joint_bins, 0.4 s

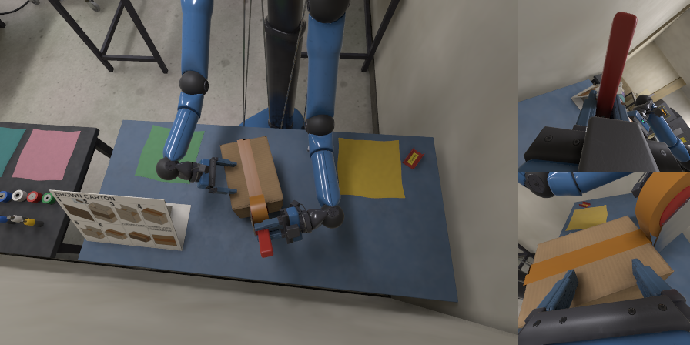R joints -17 45 49 58 -103 86, 562 124 212, -42 74 -53, 87 49 0, 94. L joints 29 32 66 88 -80 -42, 694 309 291, 64 -77 0, -59 -50 64, 26. Torso joints 711. Base. Camera 755 391 1067, -28 -21 -94, -47 88 -6

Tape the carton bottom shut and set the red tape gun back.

128 128 128 128 128 128 254 128 124 137 127 128 124 1 128 128 128 128
